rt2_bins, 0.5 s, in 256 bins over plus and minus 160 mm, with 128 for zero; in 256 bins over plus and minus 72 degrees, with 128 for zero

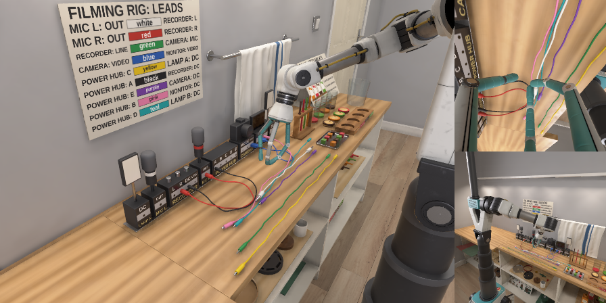R 473 -271 84, 5 33 -94, -96 28 5, 19, tips 0 -34 199, 6 3 199, -6 3 200. Base. Camera 48 555 600, 52 -72 -46, -81 -59 0

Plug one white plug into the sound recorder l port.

0 105 176 110 123 129 159 229 128 128 128 128 128 128 128 128 128 128 128 128
